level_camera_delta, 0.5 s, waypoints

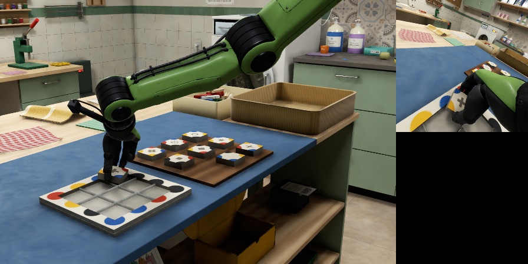R -192 375 938, -20 98 3, 18 1 98, 48, tips 15 15 125, 24 78 125, 6 78 125, -10 40 61. Base. Camera 411, 0 29 96, 100 0 0

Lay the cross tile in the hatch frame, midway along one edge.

R516473486500518487485t502530493i499482497m499484496r500502496 B500500500
